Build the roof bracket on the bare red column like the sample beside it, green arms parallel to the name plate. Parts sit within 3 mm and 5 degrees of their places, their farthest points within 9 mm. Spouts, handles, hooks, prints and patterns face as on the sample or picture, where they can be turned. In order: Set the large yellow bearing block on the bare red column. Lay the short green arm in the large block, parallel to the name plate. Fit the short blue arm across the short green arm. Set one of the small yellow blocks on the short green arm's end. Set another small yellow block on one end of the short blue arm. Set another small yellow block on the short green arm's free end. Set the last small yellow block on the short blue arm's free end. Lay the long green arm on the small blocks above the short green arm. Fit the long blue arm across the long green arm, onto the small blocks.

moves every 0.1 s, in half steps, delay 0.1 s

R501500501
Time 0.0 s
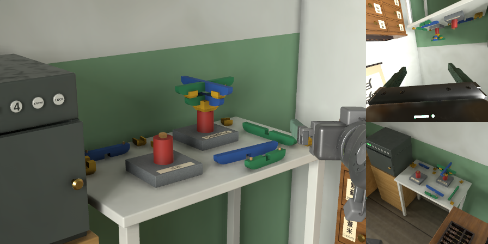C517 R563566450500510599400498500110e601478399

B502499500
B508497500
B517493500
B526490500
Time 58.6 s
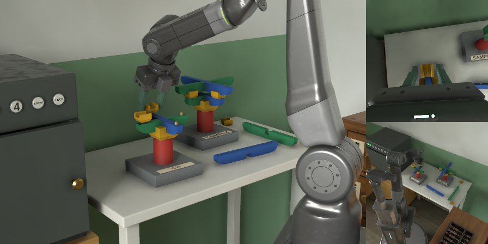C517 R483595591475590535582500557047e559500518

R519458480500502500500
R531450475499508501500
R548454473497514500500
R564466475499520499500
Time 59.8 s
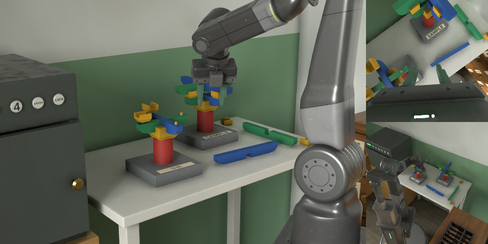C517 R529595592498592540600500503047e580497506

R590532540500536500500
R590532540499538499500
R590532543499538499500
R589530544499536499500
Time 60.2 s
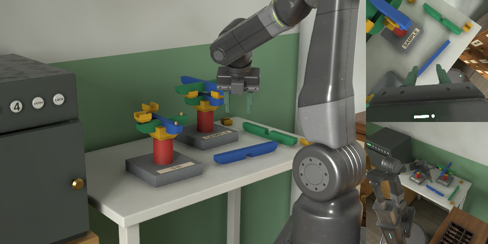C517 R549602601509592538597500476047e577498510

R587530545500536500500
R588528547500538500500
R587528548500538500500
R585528549499536499500
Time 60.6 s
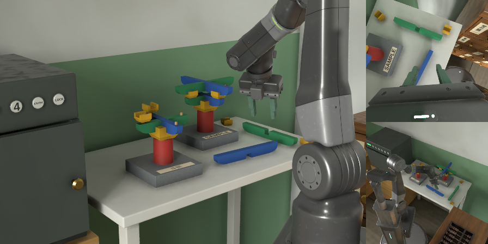C517 R568609611519592533586501450047e574499521

R585530549499536499500
R585530549500538500500
R581532548500536500500
R577534546500532500500
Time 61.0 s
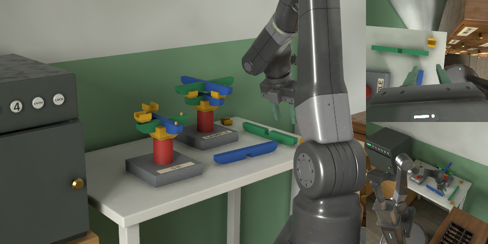C517 R586616622527593526570500428047e573502536

R566536543500522500500
R554536535501512499500
R534530523501506499500
R518522511
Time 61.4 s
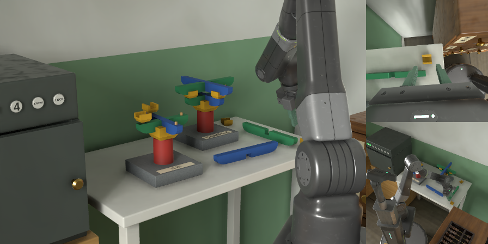C517 R598623629529593522561500420047e575507549

R506512503
hold
hold
hold
hold
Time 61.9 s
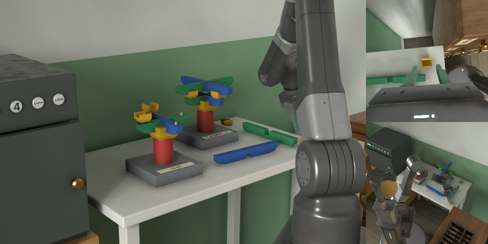C517 R599625630530593523561500420047e575508550

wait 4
R503510503
R507522505
R511534509
R514540509
R512536508
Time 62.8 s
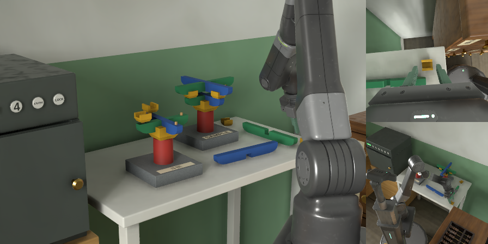C517 R601631632530593523561500420047e576511557

R508526503
R503512500
hold
hold
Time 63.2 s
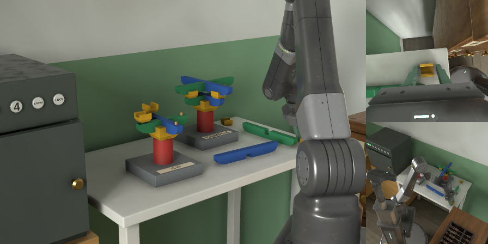C517 R602636633530593523561500420047e576512560

R500498500500500500460
R500498500500500500460
R499498499500500500460
hold
hold
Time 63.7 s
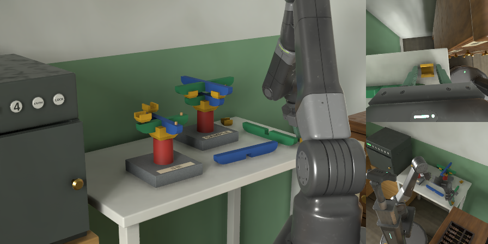C517 R602636633530593523561500420044e576512560

R501500499500500500467
hold
hold
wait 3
R499486499
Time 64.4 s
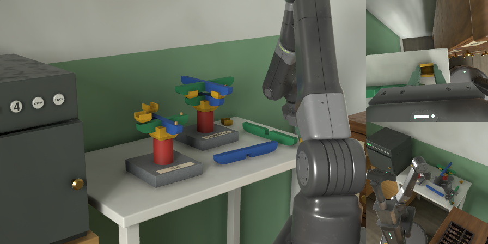C517 R602636633529593523561500420031e576512560

R494472497
R485454492501494499500
R471442486501488499500
R453438478500478500500
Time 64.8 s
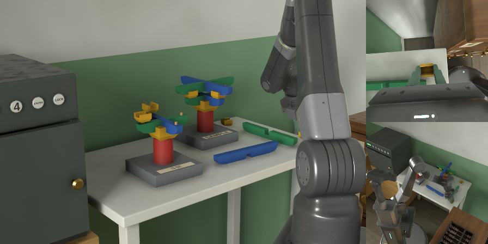C517 R599627631529593524564500423031e575508552

R439442474500470500500
R431450471500464500500
R426458470499462501500
R425464468499462501500
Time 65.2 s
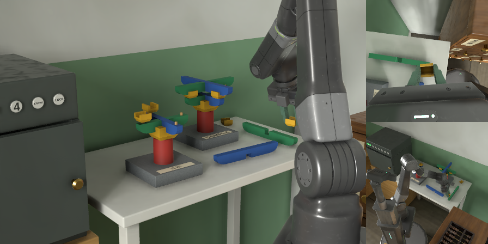C517 R584616626522593531581500442031e573503537

R424468467500462500500
R421472464500462500500
R420474465500462500500
R421476464499462501500
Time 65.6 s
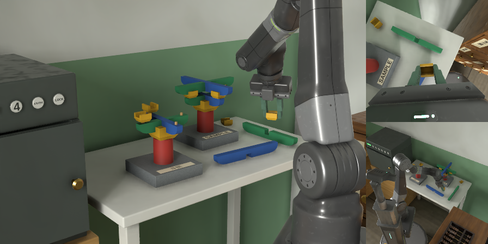C517 R567609618513592536595500468031e573500525

R421476464499462501500
R418476464499462501500
R418478464500462500500
R420478462500462500500
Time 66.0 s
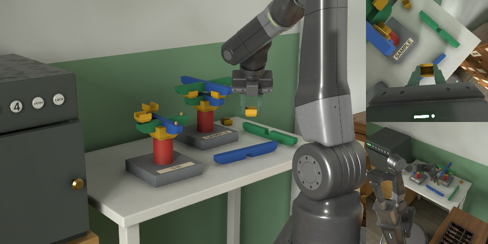C517 R550604610502593538600499496031e574498517

R420478462499462501500
R420478462499462501500
R421478464500462503500
R420478462500462500500
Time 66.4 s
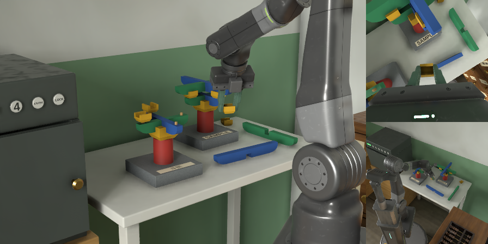C517 R532600602491593537597500525031e576498512

R420480462500464500500
R420480462499464501500
R420478462499464501500
R425482465499472501500
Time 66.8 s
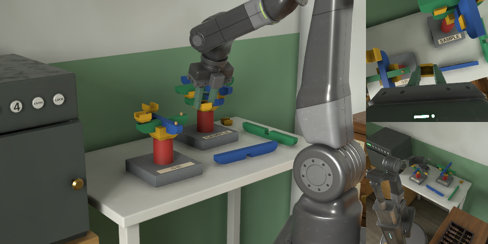C517 R515595594482593532587499550031e575498510

R434486469500482503500
R452494476500490500500
R470500484500496500500
R486502494
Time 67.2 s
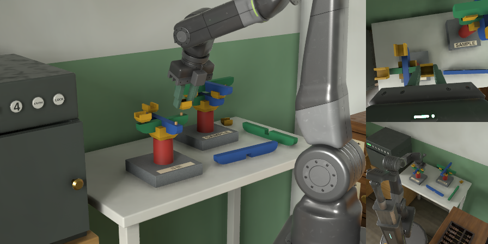C517 R504594588479593531582499558031e573498511

hold
hold
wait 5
R503500500
hold
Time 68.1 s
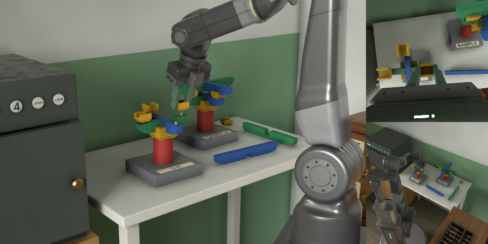C517 R504594588479593531582500558031e573498511

hold
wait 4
R499504499
R499510496
R499514496500498500500
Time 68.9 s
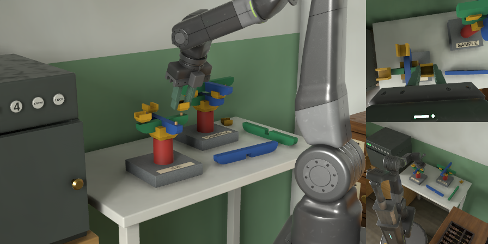C517 R503595588479593531582500558031e572498511

R500512497500498500515
R500506500
hold
hold
R501500499
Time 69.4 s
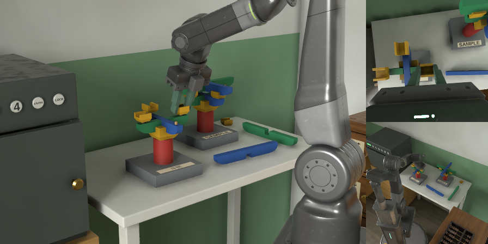C517 R503597588478593530581500558031e572498512

hold
hold
hold
hold
hold
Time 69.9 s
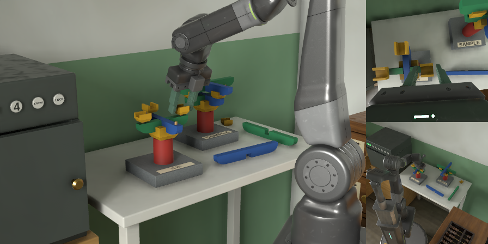C517 R503597588478593530581500558046e572498512

R503488497
R504472496
R506450503
R503436516500496500500
R498432542497490500500
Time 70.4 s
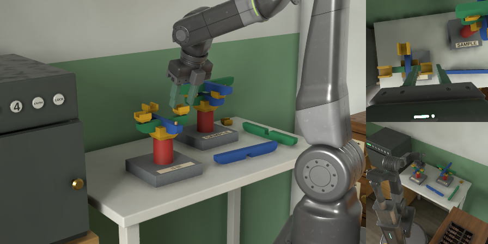C517 R504589588478593530581500559046e575498509

R494434568496482498500
R493448587497476497500
R495460596497472497500
R501474602496470496500
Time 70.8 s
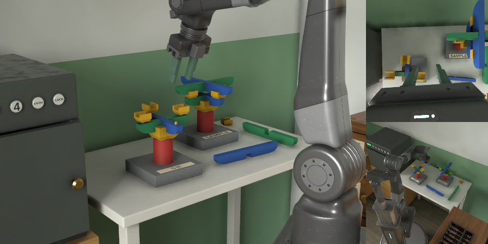C517 R503576604475594525571500570046e568499518

R506484605497470494500
R513494604499470496500
R519500601499470496500
R526508600499470496500
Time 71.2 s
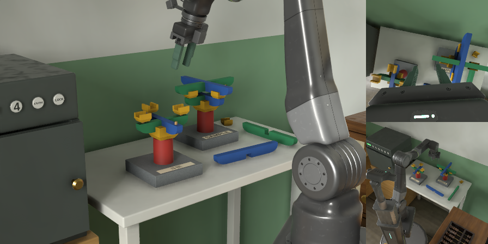C517 R505574627474595516554500584046e559505537

R532516598499470496500
R538522595499470496500
R544526593499470496500
R550532587500470494500
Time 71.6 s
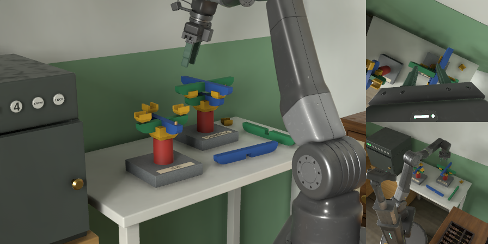C517 R512578649474596508533501594046e555515558

R553536582500472494500
R556542576500472494500
R560548572500470494500
R563552567500470494500
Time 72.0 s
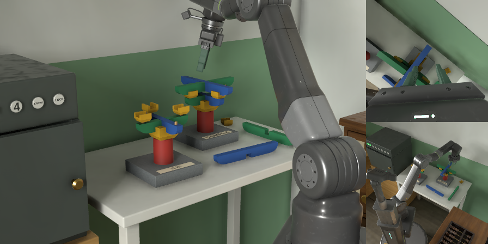C517 R523587667477597502511500599046e555529577

R564558561500470494500
R562566557502470496500
R560572551503470494500
R553580541503472494500
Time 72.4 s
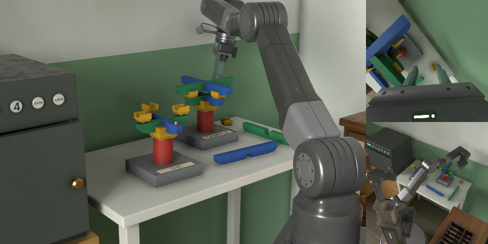C517 R537600681481598497488500599046e558544591

R544586530502476496500
R530582518502484496500
R517570509501492499500
R504550502
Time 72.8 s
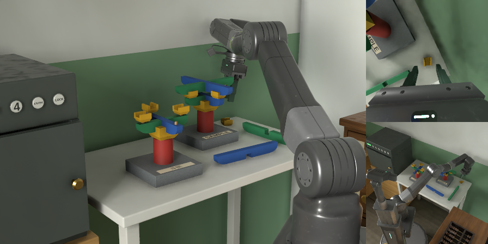C517 R545619687485599495472500596046e560553597

R499534499
R497514497501500499500
R500502497
hold
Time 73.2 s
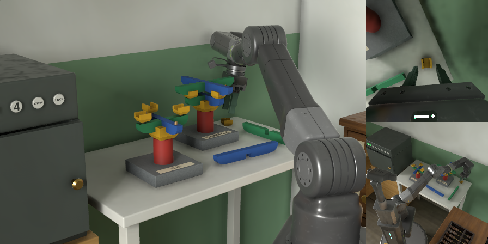C517 R545625688485599496472500596046e559554598

hold
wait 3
R499496496
hold
hold
